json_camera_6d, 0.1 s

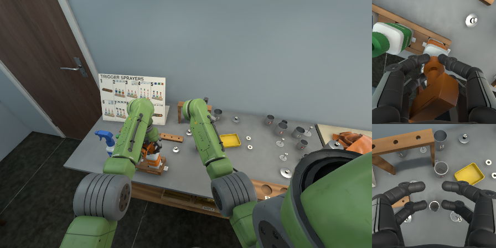R 90 -13 871, 22 15 96, 92 29 -26, 25, tips 18 -21 131, 18 20 130, -18 20 130, -18 -20 130. L -162 117 793, 0 67 74, 98 -13 12, 12, tips 19 14 145, 18 -14 145, -18 -14 145, -18 14 146. Base. Head -22 48. Camera 837, 0 -67 -74
{"right": {"position": [0.090, -0.013, 0.871], "rotation": [0.314, -0.946, 0.076, 0.923, 0.285, -0.258], "gripper": 0.025, "thumb": [0.018, -0.021, 0.131], "index": [0.018, 0.020, 0.130], "middle": [-0.018, 0.020, 0.130], "ring": [-0.018, -0.020, 0.130]}, "left": {"position": [-0.162, 0.117, 0.793], "rotation": [-0.175, -0.731, 0.660, 0.984, -0.130, 0.118], "gripper": 0.012, "thumb": [0.019, 0.014, 0.145], "index": [0.018, -0.014, 0.145], "middle": [-0.018, -0.014, 0.145], "ring": [-0.018, 0.014, 0.146]}, "base": [0.000, 0.000, 0.000], "head": [-0.382, 0.835]}

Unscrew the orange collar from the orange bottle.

{"right": {"position": [0.090, -0.013, 0.871], "rotation": [0.314, -0.946, 0.077, 0.923, 0.285, -0.258], "gripper": 0.025, "thumb": [0.018, -0.021, 0.131], "index": [0.018, 0.020, 0.130], "middle": [-0.018, 0.020, 0.130], "ring": [-0.018, -0.020, 0.131]}, "left": {"position": [-0.163, 0.116, 0.792], "rotation": [-0.162, -0.732, 0.662, 0.987, -0.119, 0.110], "gripper": 0.013, "thumb": [0.019, 0.015, 0.145], "index": [0.018, -0.015, 0.145], "middle": [-0.018, -0.015, 0.145], "ring": [-0.018, 0.015, 0.146]}, "base": [0.000, 0.000, 0.000], "head": [-0.381, 0.835]}
